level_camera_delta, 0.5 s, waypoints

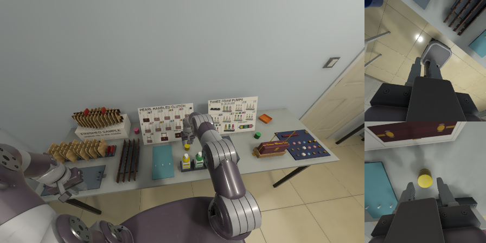R 40 837 574, 0 100 1, 97 0 24, 54. L -438 615 184, 0 100 0, 85 0 53, 22. Base. Camera 915, 0 73 69, 100 0 0

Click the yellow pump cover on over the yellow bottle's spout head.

R498555495500500500500 L500500500500500500500 B500500500
